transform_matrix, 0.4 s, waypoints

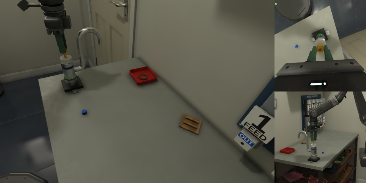R 558 60 184, 0 0 -100, 58 82 0, 25. Base. Camera 324 -521 481, 58 48 -66, 68 -73 7
matrix: -0.815 0.579 0.000 0.558 0.579 0.815 -0.003 0.060 -0.002 -0.002 -1.000 0.184; gripper: 0.025
base: 0.000 0.000 0.000

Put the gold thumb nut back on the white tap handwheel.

matrix: -0.814 0.581 0.000 0.558 0.581 0.814 -0.004 0.060 -0.002 -0.003 -1.000 0.174; gripper: 0.015
